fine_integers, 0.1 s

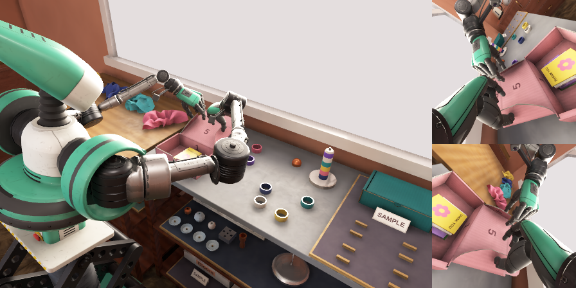R 658 -56 923, 32 9 -94, 13 98 14, 27, tips 15 17 124, 15 75 125, 6 43 74, -10 40 66, -22 40 59. L 660 54 925, 32 -11 -94, -13 98 -16, 28, tips 16 -17 125, 15 -75 125, 6 -44 74, -10 -40 66, -22 -39 59. Base. Camera -230 -737 1590, 65 51 -56, 62 -79 0
65786,-5595,92292,2186,28129,1634,2677,1473,1748,12421,1504,7501,12519,633,4349,7422,-984,4014,6606,-2158,3951,5913,66037,5382,92482,-2226,28054,-1978,2792,1590,-1654,12456,1506,-7533,12534,623,-4360,7393,-995,-3993,6600,-2166,-3947,5943,0,0,0

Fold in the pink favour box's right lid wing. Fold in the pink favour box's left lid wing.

65318,-5425,93851,2190,28129,2327,2090,1597,2330,12345,1502,7426,12486,632,4356,7439,-986,4008,6643,-2110,3960,5907,65461,5120,94142,-2127,28035,-2629,1050,1590,-2355,12356,1482,-7578,12523,622,-4365,7408,-1013,-4011,6596,-2123,-3960,5964,5,5,1
